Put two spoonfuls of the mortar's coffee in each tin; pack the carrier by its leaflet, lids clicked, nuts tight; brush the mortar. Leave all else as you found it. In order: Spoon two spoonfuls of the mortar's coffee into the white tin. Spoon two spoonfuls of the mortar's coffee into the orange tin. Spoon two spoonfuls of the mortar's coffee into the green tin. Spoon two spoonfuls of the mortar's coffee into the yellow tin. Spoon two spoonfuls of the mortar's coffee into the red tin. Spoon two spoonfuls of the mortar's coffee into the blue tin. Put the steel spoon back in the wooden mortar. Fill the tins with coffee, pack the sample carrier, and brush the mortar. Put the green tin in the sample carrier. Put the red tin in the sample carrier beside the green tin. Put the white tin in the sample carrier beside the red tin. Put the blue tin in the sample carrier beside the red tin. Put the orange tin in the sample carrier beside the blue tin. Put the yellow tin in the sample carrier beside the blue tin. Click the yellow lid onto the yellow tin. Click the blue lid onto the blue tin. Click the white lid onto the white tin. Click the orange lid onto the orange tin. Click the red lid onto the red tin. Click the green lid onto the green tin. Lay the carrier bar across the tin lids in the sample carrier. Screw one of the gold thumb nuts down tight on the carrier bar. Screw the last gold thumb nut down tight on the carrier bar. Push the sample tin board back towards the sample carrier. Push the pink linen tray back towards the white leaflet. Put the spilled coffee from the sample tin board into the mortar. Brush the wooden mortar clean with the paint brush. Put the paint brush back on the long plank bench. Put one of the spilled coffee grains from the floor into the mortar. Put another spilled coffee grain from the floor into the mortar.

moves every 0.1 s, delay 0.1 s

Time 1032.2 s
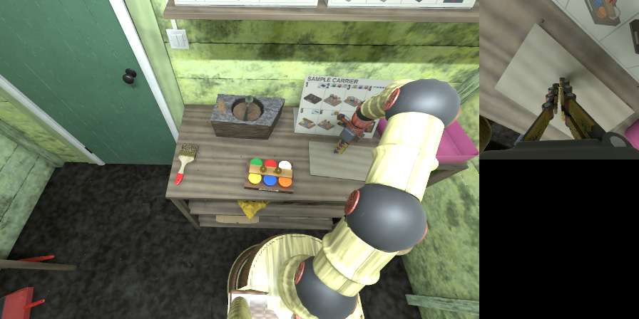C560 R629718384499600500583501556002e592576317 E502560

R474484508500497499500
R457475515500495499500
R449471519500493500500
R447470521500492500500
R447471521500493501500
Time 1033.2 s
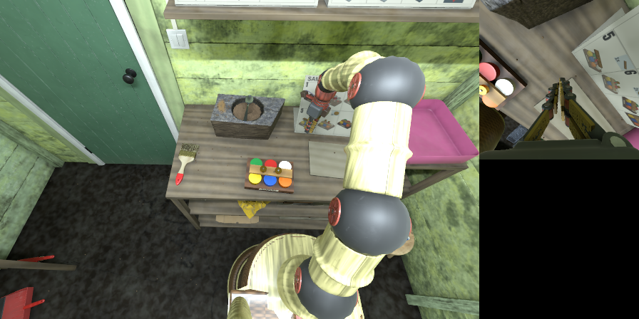C560 R582695404501600500568500574002e564565319 E502560

R444487522500492501500
R443489522500492501500
R443491523500492501500
R443493523501492501500
R444495522501492501500
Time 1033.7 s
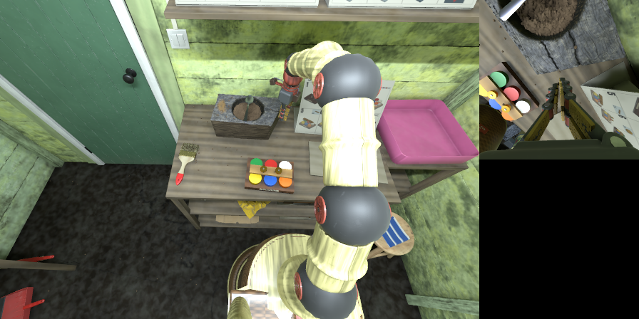C560 R551689417501600499556500583002e549569325 E502560

R447495520500493501500
R456496517500494501500
R470497512501496501500
R484497506501497501500
hold
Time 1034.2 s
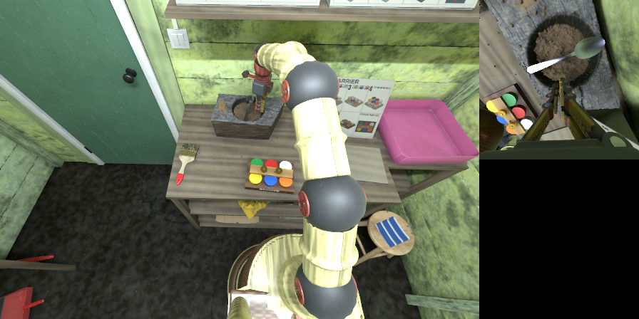C560 R528687427501600500546500589002e540576330 E502560

hold
hold
hold
hold
hold
R501498499
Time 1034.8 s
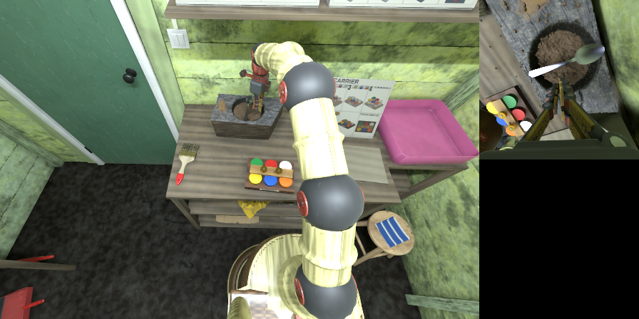C560 R527687427500600500545500589002e540576330 E502560

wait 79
R501498498500500500522
hold
hold
hold
hold
hold
R501498499
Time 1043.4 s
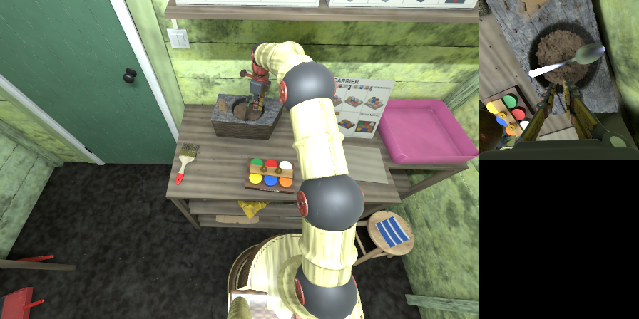C560 R527687427500600500545500589024e540576330 E502560

hold
R501497499
R502492498
R507487497
R525491490
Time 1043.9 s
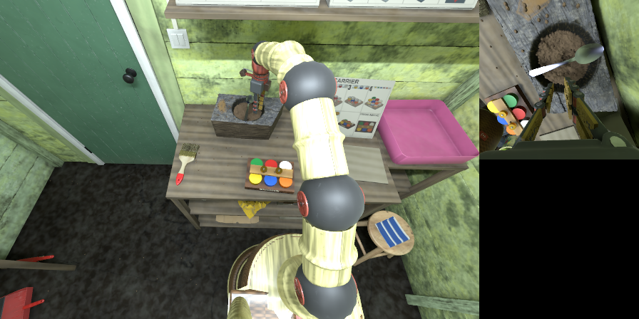C560 R528686427500600500545500589024e540576330 E502560

R546499481
R558503477
R559503477
R557505477
R556506478
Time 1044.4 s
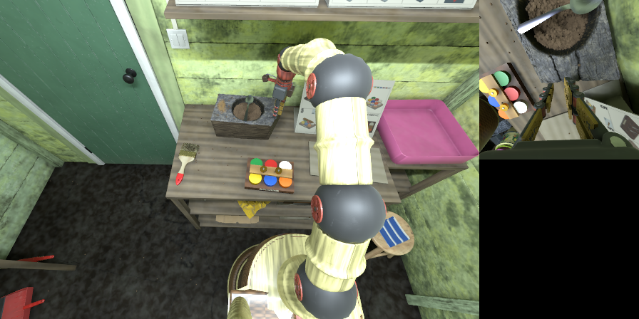C560 R556687416499600500545500589024e554567322 E502560

R556509478
R555511478
R555514478
R554516479
R553520479
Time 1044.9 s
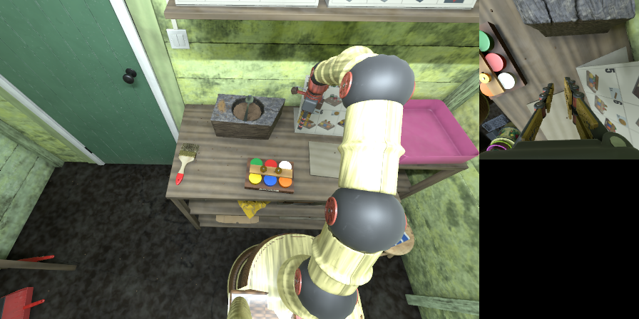C560 R586695404499600500545500589024e568566319 E502560

R552523479
R551525480
R550526480
R550527480
R549527480
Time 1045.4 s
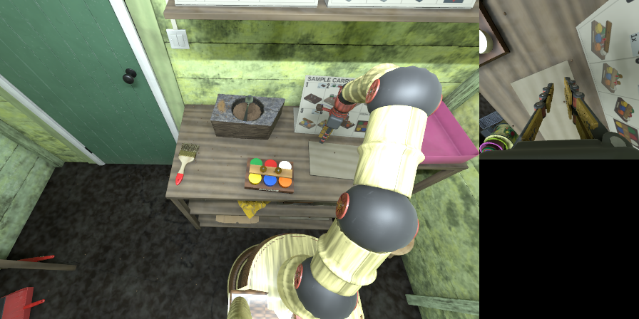C560 R613709393499600500545501589024e583572319 E502560

R546526481
R540525484
R524521490
R507516496
R498512499
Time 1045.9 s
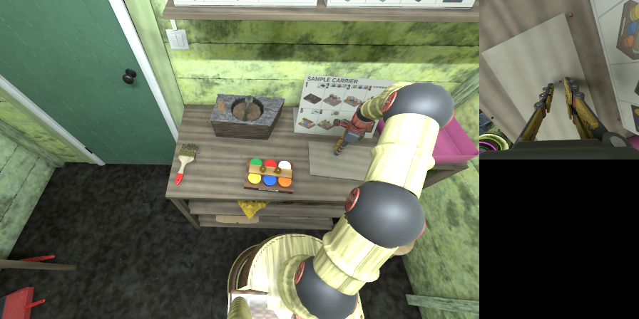C560 R630723387499600500545501589024e593581320 E502560

R497510499
R499506499
hold
hold
R500502499500501500490
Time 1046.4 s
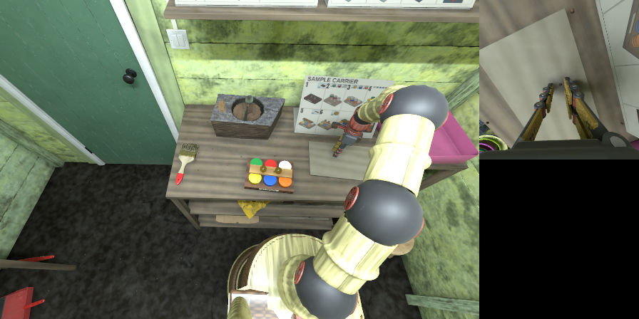C560 R630725387500600500545500589024e594582321 E502560

R500502499500501500490
R500502499500500500490
hold
hold
R499502498500500500490
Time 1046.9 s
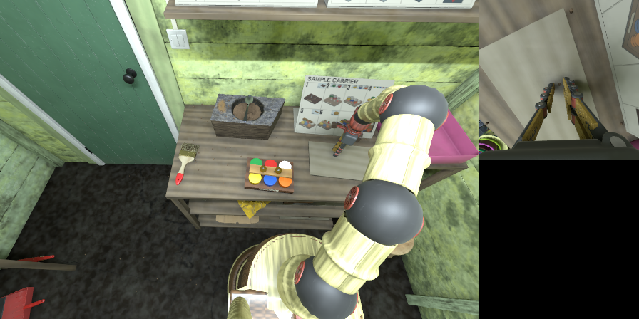C560 R630725387500600500546500589014e594583321 E502560

R499501498500500500492
hold
hold
hold
hold
hold
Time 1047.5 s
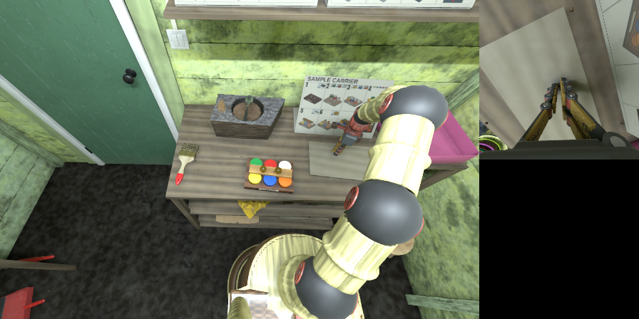C560 R630726387500600500546500589002e594583321 E502560

hold
hold
hold
hold
hold
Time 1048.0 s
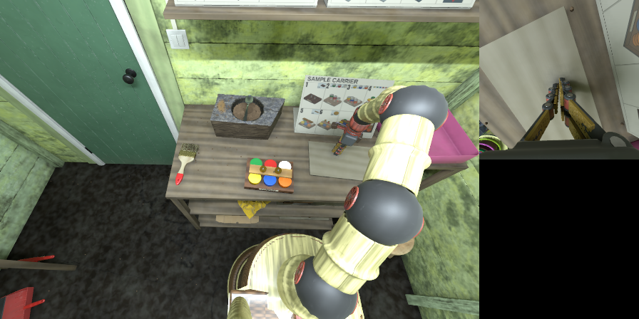C560 R630726387500600500546500589000e594583321 E502560

hold
R498496499
R498488499
R492479502
R479472507
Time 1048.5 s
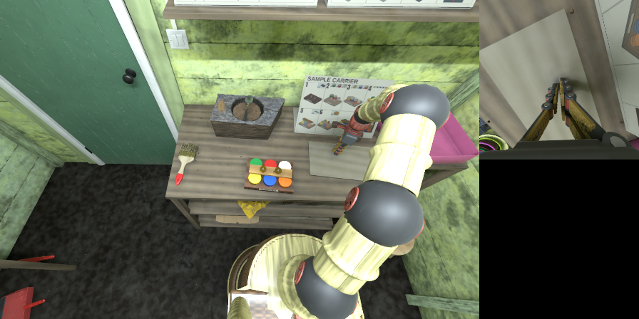C560 R629722387500600500546500589003e592580319 E502560

R465469512
R455469517
R450471519
R449471519
R449472518500500501500
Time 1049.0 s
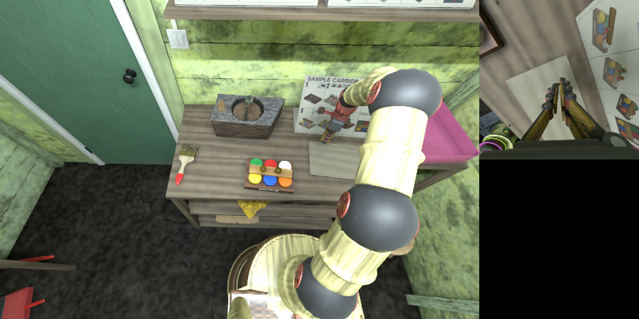C560 R606706397501600500546500589003e578570319 E502560

R448472518
R448474519
R447478519
R447481519
R446483520
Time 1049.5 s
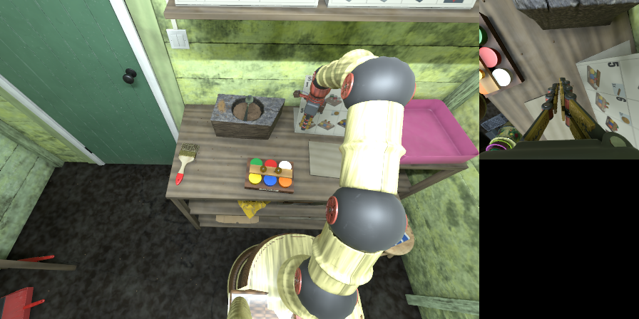C560 R578694408501600500546500589003e563566320 E502560

R446486520
R445490520
R445491521
R444494520
R446494520
